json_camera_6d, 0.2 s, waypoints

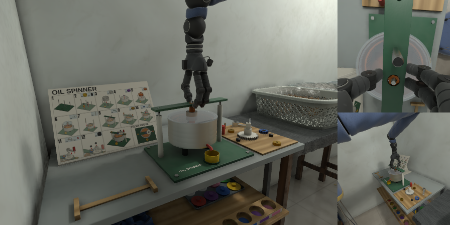R 97 -43 744, 3 97 26, 45 22 -86, 38, tips 0 -30 176, 15 30 177, -15 30 177. Base. Camera 353, -4 -97 -25
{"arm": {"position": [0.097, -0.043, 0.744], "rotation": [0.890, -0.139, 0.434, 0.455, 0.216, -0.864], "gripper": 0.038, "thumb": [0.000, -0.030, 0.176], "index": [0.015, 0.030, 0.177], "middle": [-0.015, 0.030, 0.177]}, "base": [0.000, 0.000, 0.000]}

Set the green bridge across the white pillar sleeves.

{"arm": {"position": [0.098, -0.031, 0.748], "rotation": [0.890, -0.139, 0.434, 0.455, 0.215, -0.864], "gripper": 0.023, "thumb": [0.000, -0.013, 0.170], "index": [0.015, 0.016, 0.173], "middle": [-0.015, 0.016, 0.173]}, "base": [0.000, 0.000, 0.000]}
